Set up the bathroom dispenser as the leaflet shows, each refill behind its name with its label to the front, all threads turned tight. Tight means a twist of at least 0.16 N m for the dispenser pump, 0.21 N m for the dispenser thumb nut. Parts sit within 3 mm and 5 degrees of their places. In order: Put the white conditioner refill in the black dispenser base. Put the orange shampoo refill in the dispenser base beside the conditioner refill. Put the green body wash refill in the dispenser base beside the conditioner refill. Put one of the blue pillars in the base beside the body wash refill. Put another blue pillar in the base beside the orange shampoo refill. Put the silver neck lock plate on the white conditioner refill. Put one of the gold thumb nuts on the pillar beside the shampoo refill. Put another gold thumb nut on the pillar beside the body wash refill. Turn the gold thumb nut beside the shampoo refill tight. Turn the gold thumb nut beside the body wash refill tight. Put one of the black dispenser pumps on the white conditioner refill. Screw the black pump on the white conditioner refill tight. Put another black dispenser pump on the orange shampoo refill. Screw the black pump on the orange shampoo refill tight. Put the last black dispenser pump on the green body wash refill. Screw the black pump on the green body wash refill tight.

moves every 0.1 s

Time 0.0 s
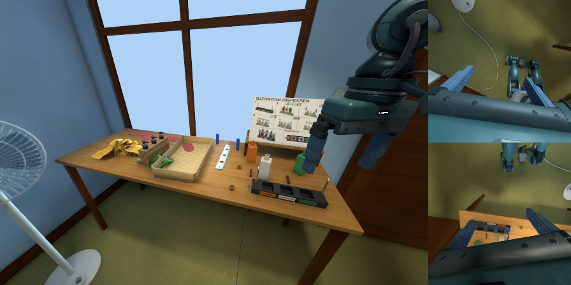C528 R560545306499600500400499491110e616501257 L407544283501600500600499510110e377506217

hold
hold
hold
Le497504502
hold
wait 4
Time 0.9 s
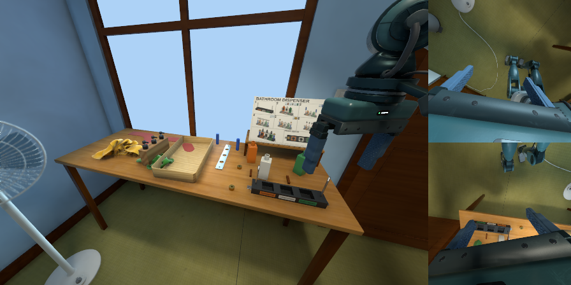C528 R560545306499600500400499491110e616501257 L407544283501600500600499510110e377507217

L499500500500498500500
L497501499500495499500
L496502499501492498500
L495503499501489498500
L494504499501486497500
